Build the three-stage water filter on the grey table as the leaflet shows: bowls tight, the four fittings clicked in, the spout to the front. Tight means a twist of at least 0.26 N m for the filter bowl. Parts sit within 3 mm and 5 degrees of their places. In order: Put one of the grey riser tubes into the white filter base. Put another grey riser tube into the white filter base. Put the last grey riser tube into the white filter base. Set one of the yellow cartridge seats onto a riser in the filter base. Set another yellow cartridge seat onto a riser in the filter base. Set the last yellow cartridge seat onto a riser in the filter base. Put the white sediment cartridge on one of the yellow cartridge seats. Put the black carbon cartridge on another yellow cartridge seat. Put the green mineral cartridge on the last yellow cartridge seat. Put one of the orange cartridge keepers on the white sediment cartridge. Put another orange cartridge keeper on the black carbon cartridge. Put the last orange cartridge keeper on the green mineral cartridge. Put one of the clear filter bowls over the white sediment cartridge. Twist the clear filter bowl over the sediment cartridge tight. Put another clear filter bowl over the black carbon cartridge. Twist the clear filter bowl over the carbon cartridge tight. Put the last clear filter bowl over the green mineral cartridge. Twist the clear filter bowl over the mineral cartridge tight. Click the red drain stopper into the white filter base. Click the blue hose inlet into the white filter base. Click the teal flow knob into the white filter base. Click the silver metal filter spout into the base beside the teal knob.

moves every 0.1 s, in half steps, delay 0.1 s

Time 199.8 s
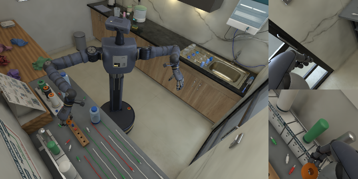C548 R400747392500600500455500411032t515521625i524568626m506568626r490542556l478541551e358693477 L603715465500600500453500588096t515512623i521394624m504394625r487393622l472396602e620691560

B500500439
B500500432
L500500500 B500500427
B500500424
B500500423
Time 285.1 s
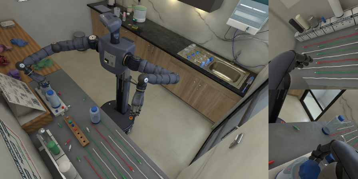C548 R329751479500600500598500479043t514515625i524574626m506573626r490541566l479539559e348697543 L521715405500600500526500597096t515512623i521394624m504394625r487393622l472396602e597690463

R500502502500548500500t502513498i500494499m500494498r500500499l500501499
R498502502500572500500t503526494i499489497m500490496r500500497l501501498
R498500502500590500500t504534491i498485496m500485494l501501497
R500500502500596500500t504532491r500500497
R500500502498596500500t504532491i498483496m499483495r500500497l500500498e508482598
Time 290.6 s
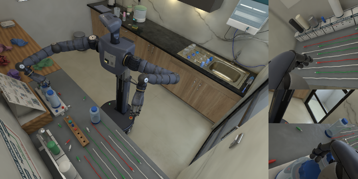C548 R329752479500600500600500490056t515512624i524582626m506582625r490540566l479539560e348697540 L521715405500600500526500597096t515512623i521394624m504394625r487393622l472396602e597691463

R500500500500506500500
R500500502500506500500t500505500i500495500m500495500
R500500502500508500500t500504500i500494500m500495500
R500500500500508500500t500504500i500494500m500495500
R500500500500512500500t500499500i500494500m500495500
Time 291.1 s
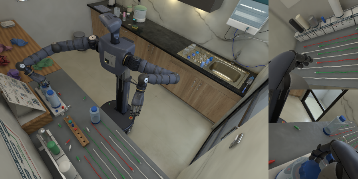C548 R329752479500600500599500484043t514517625i524575626m506575626r490540566l479539560e348697542 L521715405500600500526500597096t515512623i521394624m504394625r487393622l472396602e597691463

R500500500500528500500t501506499i499496499m500497499e494494530
R500500500500548500500t502519496i498491497m500492497r500501498l500500498
R498500502500572500500t504531492i498486496m500488495r500500497l501500497
R498500502498590500500t504532491i498485496m500487495r500500497
R500500502498596500500t504532491i498483496m500486496r500500497l501501497
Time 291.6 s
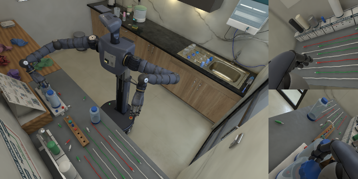C548 R329752479500600501576500435039t514519624i524573625m506573625r490540563l479539557e347697559 L521715405500600500526500597096t515512623i521394624m504394625r487393622l472396602e597690463

R500500502500596500500r500500497e506480592
R500500500500592500500t505531491r500500497l500500498
R500500500498584500500t506531491m499485495r500500497l500500498
R500500502498578500500
R500500502500574500500r500501497l500501498
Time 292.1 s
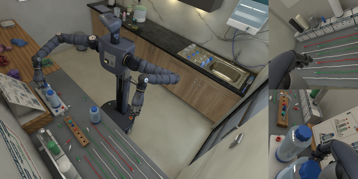C548 R329752479501600500496500400039t513519624i525574625m506573625r490540559l479540553e348692578 L521715405500600500526500597096t515512623i521394624m504394625r487393622l472396602e597691463

R500500500500570500500
R502500500500570502500
R502500500500572502500t506531491r500501499l500501499
R500500500502576500500
R502500500502584500500
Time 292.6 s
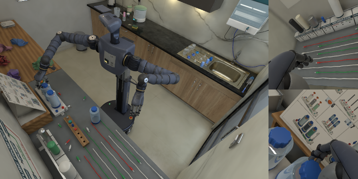C548 R329752479501600500433501426039t514519624i525574625m506573625r490542556l478542551e349692579 L521715405500600500526500597096t515512623i521394624m504394625r487393622l472396602e597691463

R502500500502592502500i497482496r499501499
R502500500502598502500
R502500500502600500500
R502500500502598500500e494514412
R502500500502594500500
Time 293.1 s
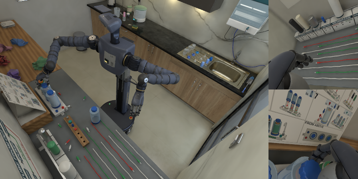C548 R329752479501600499400501508039t515519624i524574625m506573625r490542556l478542551e346697561 L521715405500600500526500597096t515512623i521394624m504394625r487393622l472396602e597691463

R502500500504580500500
R502498500504560500500
R502498500502532500500
R502498500502510500500
hold
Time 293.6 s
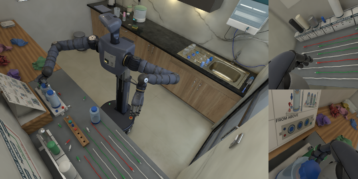C548 R329752479500600500410500543039t515519624i524574625m506573625r490542556l478542551e347699549 L521715405500600500526500597096t515512623i521394624m504394625r487393622l472396602e597691463

hold
R500498500500498500500t503522495i498487497m500490497
R500498500500494500500t501507499i500496499m500497499
R502498500500492500500t500499500i500501500m500501500
R502500498500486500500t500498500i500502500m500502500
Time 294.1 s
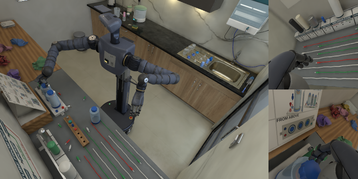C548 R329752479500600500408500538043t516518624i524576625m505575625r490542556l478542551e347699550 L521715405500600500526500597096t515512623i521394624m504394625r487393622l472396602e597691463

R500500498500468500500t499497500i500503500m500503500e496484524
R500500500500448500500t499495500i500504500m500504500r500500501
R500500500500424500500t499494500i500506500m501508500r500498503l500500503
R500500502500406500500m501505500r500498506l501498505
R500500504500398500500t500498500r500499504l500499503
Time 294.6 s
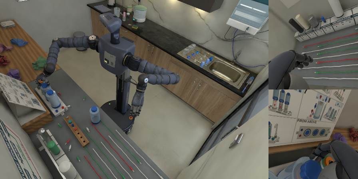C548 R329752479500600501404500473056t515511624i524582625m506582625r490540560l478540555e347696564 L521715405500600500526500597096t515512623i521394624m504394625r487393622l472396602e597690463

R500500504498398498500l501498504
R500500502498406498500r500500502
R500498500498414500500l501499503e508476544
R498500500498418500500r500500502
R498500500498424500500r500500502l500500502
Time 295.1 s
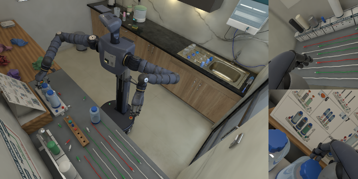C548 R329752479500600501457501410057t515511624i524583625m506582625r490540563l479539559e349691579 L521715405500600500526500597096t515512623i521394624m504394625r487393622l472396602e597690463

R498500500498428498500r500500502
R498498500498430498500r500500502
R498498500498430500500
R498500500500428500500
R500500500500418500500
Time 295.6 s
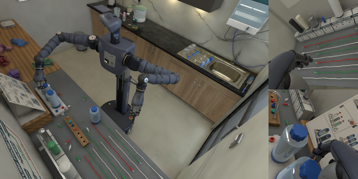C548 R329752479500600500524500403057t515511624i524583625m506582625r490540566l478539560e348693576 L521715405500600500526500597096t515512623i521394624m504394625r487393622l472396602e597690463

R500500498500406500500
R500502498500398500500
R500500500500396500500
R502500500500408500500
R502498498500426500500
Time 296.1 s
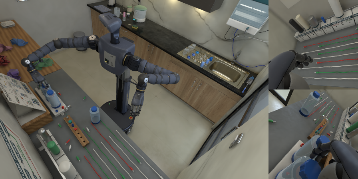C548 R329752479501600499591499458057t515511624i524583625m506582625r490540566l478539560e347698553 L521715405500600500526500597096t515512623i521394624m504394625r487393622l472396602e597690463

R500498500502454500500
R500500502502482502500
R500500504502496502500
hold
Rt500502500i500498500m500498500
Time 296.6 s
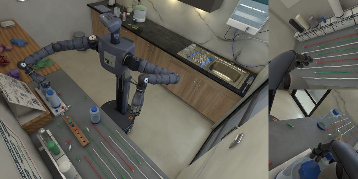C548 R329752479500600500596500471057t515511624i524583625m506582625r490540566l478539560e347698546 L521715405500600500526500597096t515512623i521394624m504394625r487393622l472396602e597690463

R500500498500502500500t500505500i500495500m500495500
R500500498500506500500t500505500
R500500500500506500500t500505500i500495500m500495500
R500500502500506500500t500504500i500495500m500495500
R500500502500508500500t500504500i500495500m500495500
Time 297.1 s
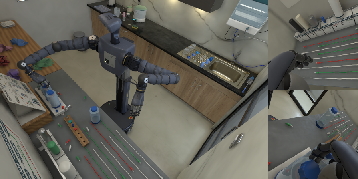C548 R329752479500600500595500467044t515516624i524576626m506576625r490540566l478539560e347698547 L521715405500600500526500597096t515512623i521394624m504394625r487393622l472396602e597690463

R500500500500510500500t500499500i500495500m500498500
R500500500500524500500t501502500i499498500
R500500500500542500500t502515498i499493499m500493498r500500498l501500498
R498502502500562500500t503528493i498489497m500488496r500500497l501500497
R498502502500578500500t503532491i498485496m500486495e500488584
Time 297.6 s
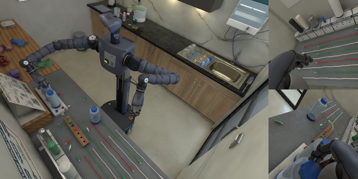C548 R329752479500600500579500439040t514518624i524573626m506574625r490540564l479539558e347698558 L521715405500600500526500597096t515512623i521394624m504394625r487393622l472396602e597690463

R500500500500586500500r500500497l501500497
R500500500500590500500t504531491i498483496m499483495r500500497
R500500500498586500500l501500498
R500500500498578500500r500501497l500500498
R500502500500574500500
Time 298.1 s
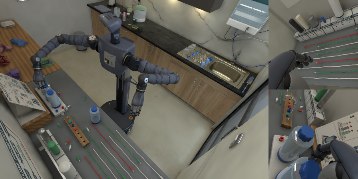C548 R329752479500600500511500401039t514519624i525573625m505573625r490540560l479539555e348694577 L521715405500600500526500597096t515512623i521394624m504394625r487393622l472396602e597691463

R500502500502574500500m500484495r500501497l500500498
R500500500500572500500
R500500500500564500500
R500500500500554500500i497483496r500501499l500501499e498494496
R500500500500550500500
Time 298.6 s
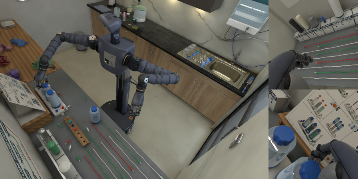C548 R329752479500600500452500412039t512519624i525573625m506574625r490541557l479539552e349692580 L521715405500600500526500597096t515512623i521394624m504394625r487393622l472396602e597691463

R500500502500550500500
R498500502500550500500t509531491r499501499l500501499
R498500502500548500500
R498500504502538500500t512532491r500501499l500501499
R498500504502526500500
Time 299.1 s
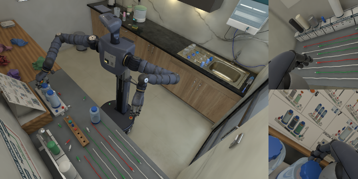C548 R329753479500600500419500441038t508520624i525572625m506574625r490543556l478541551e348694575 L521715404500600500526500597096t515512623i521394624m504394625r487393622l472396602e597691463

R498500504500520500500t515532491
R498500504500520498500
R498500502502520498500
R500500502502518500500t516532490
R500500502500518500500
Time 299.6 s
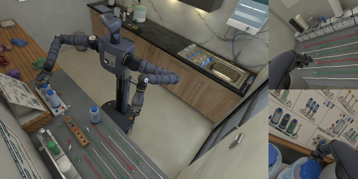C548 R329753479500600500412500452038t508520624i526572625m506574625r490543556l478541551e347695572 L521715405500600500526500597096t515512623i521394624m504394625r487393622l472396602e597691463

R500500504500520500500t519532490m499483494
R500500502500498500500
Rt521532490i495483495
hold
hold
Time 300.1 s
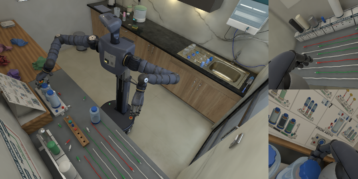C548 R329753479500600499412500452038t509520624i525572625m506574625r490543556l478541551e347695572 L521715405500600500526500597096t515512623i521394624m504394625r487393622l472396602e597691463

hold
R502500500500508500500t521533489
R500500500500512500500
R500500500500514500500
R502500500500514500500
hold
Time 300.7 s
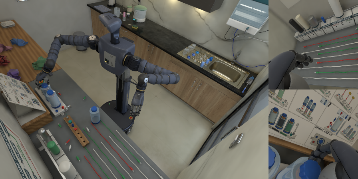C548 R329753479500600499410500457038t509520624i525572625m507574625r490543556l478541551e347695571 L521715405500600500526500597096t515512623i521394624m504394625r487393622l472396602e597691463

R502500500500508500500
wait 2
R502498500t512517497i497491498m499491497
Rt501500500i500499500m500499500
R500496500t500498500i500501500m500501500
R502492500t501497500i500503500m500502500
R502476500t502497500i500504500m500503500
